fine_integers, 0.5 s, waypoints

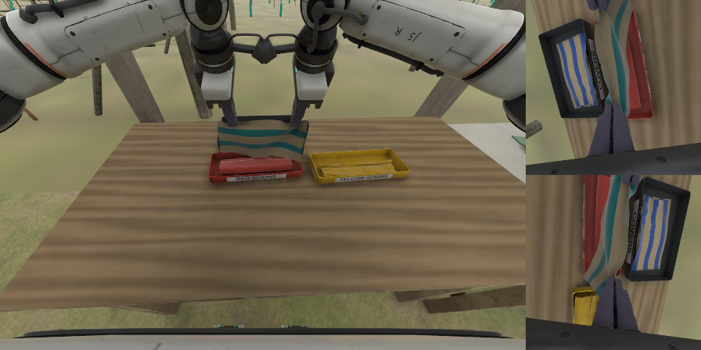R 570 -88 211, 34 0 -94, 94 0 34, 2. L 571 83 211, 35 0 -94, -94 0 -35, 2. Base. Head 0 49. Camera 148 0 471, 66 0 -75, 0 -100 0
56988,-8802,21105,20311,20311,3592,205,57068,8279,21137,-20321,20290,-3648,177,0,0,0,1,8510

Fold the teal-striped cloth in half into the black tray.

56963,-8900,21103,20301,20323,3604,0,57072,8159,21131,-20324,20277,-3621,308,880,15,271,18,8512
